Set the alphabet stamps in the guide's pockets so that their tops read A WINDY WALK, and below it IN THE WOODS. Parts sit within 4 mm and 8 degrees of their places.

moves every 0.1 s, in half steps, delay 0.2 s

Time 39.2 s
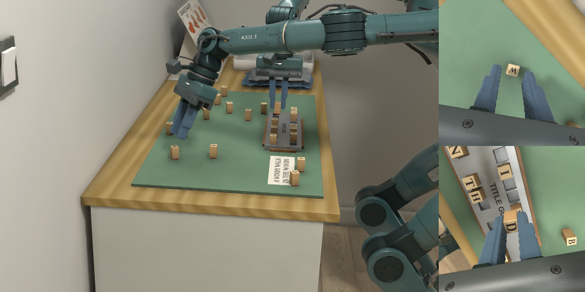C521 R536621632501600500401501515015e569546697 L476624585462591482457500590027e558556555

R500502500 L500502500
R500500500500500500500
hold
R500502500
R500518500
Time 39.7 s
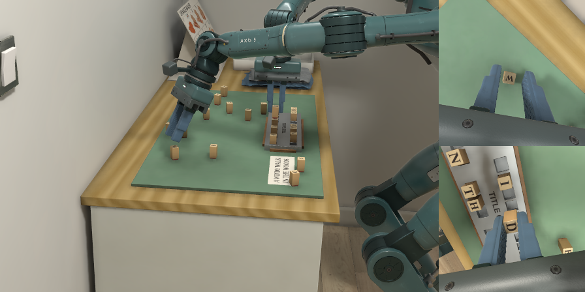C521 R535622630500600500401500512015e569548695 L474625585460590482460500592027e558558555

R498536501 L500504500
R498538501 L500520500
R500530500 L501536502
R500522500 L500536500
R500516500 L500526500
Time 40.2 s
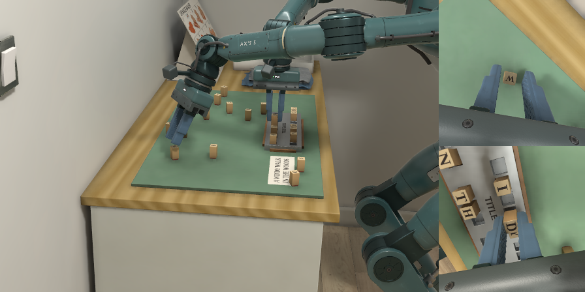C521 R535629630500600500401500512015e568551694 L474628585460590483460500592027e558559555

R498510501 L500514500
R498506501 L501508502
hold
hold
hold
